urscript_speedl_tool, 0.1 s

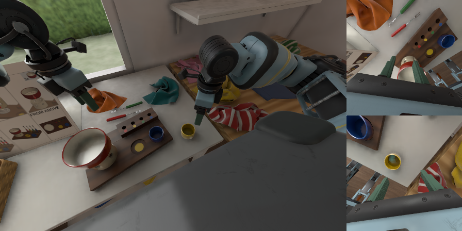R 102 346 264, 1 100 0, 32 -1 95, 86. L -269 275 243, 0 100 0, 88 0 -47, 46. Base. Head -26 54. Camera 472, 0 81 58, 100 0 0

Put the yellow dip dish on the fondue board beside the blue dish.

speedl(in_tool([0.019, -0.026, 0.024, -0.01, 0.00, -0.14]), a=5) # right
rq_move(56) # right
speedl(in_tool([-0.004, -0.009, 0.008, 0.00, 0.00, 0.00]), a=5) # left
rq_move(149) # left
set_base([0.000, 0.000, 0.00])
set_head([0.00, 0.00])
